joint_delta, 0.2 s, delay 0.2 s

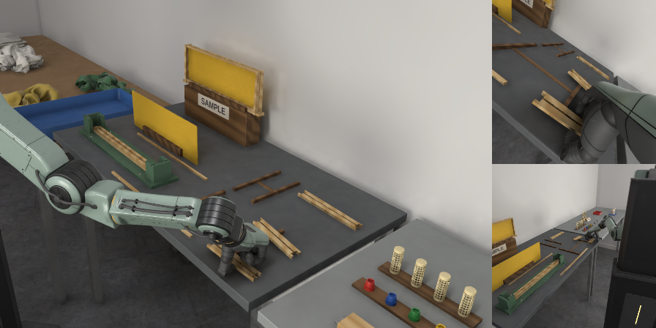R joints -20 50 47 37 -88 -63, 680 359 3, -12 3 -99, 5 100 2, 26, tips 22 25 128, 22 87 130, 8 52 89, -13 48 80. Torso joints 592. Base. Camera 1278 -399 779, -55 70 -46, 77 63 4

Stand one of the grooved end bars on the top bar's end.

R500500497500502499492t500505500i500493500m500500500r501500500 B500500500
